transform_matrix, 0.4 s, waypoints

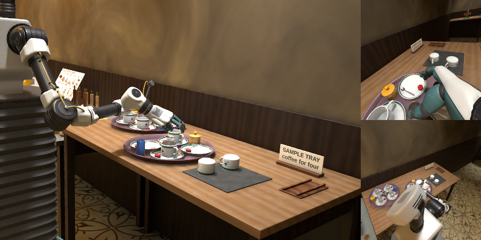R 492 -503 920, 70 10 -71, 14 -99 0, 88, tips 15 -5 124, 23 98 125, 6 98 125, -10 40 66, -22 39 60. Base. Camera -649 -1703 1320, 68 70 -22, 72 -69 5
matrix: 0.698 0.140 0.702 0.492 0.101 -0.990 0.096 -0.503 0.709 0.004 -0.705 0.920; gripper: 0.088; thumb: 0.015 -0.005 0.124; index: 0.023 0.098 0.125; middle: 0.006 0.098 0.125; ring: -0.010 0.040 0.066; little: -0.022 0.039 0.060
base: 0.000 0.000 0.000

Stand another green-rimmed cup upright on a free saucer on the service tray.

matrix: 0.697 0.140 0.703 0.492 0.101 -0.990 0.097 -0.503 0.710 0.003 -0.704 0.920
base: -0.025 -0.077 0.000
